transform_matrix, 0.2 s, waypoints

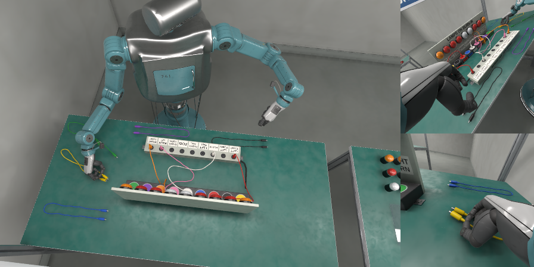R 450 -458 -4, 32 41 -86, 80 -60 1, 0, tips 18 40 105, 19 52 107, 7 44 65. L 376 396 189, -17 -20 -97, -77 64 0, 10, tips 17 -29 106, 17 -65 108, 6 -43 74. Base. Camera 881 -60 1293, -40 11 -91, 20 98 3
right matrix: 0.512 0.799 0.317 0.450 0.686 -0.602 0.408 -0.458 0.517 0.009 -0.856 -0.004; gripper: 0.000; thumb: 0.018 0.040 0.105; index: 0.019 0.052 0.107; middle: 0.007 0.044 0.065
left matrix: -0.622 -0.765 -0.165 0.376 -0.739 0.644 -0.200 0.396 0.259 -0.002 -0.966 0.189; gripper: 0.010; thumb: 0.017 -0.029 0.106; index: 0.017 -0.065 0.108; middle: 0.006 -0.043 0.074
base: 0.000 0.000 0.000

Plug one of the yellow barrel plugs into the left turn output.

right matrix: 0.491 0.819 0.295 0.448 0.702 -0.573 0.422 -0.454 0.515 0.000 -0.857 0.014; thumb: 0.021 0.063 0.088; index: 0.024 0.031 0.090; middle: 0.007 0.045 0.063
left matrix: -0.622 -0.765 -0.166 0.376 -0.739 0.644 -0.200 0.396 0.259 -0.002 -0.966 0.189; thumb: 0.017 -0.029 0.107; index: 0.017 -0.064 0.108; middle: 0.006 -0.044 0.074
